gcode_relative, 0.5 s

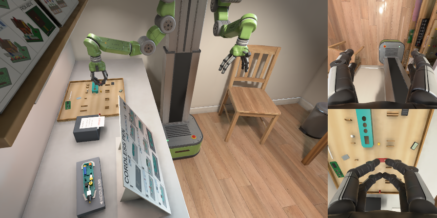R 160 -610 111, 0 0 -100, -5 100 0, 11, tips 19 -12 147, 18 14 147, -18 6 145, -18 -7 145. L 347 171 253, 0 0 -100, 0 -100 0, 126, tips 18 74 147, 18 -74 147, -18 -74 147, -18 74 147. Base. Camera 1220 -461 734, -75 20 -63, 21 98 5

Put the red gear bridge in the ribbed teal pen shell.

T1 G91 G1 X58.3 Y-1.1 Z25.7 A0.1 B0.0 C0.8 S0.0
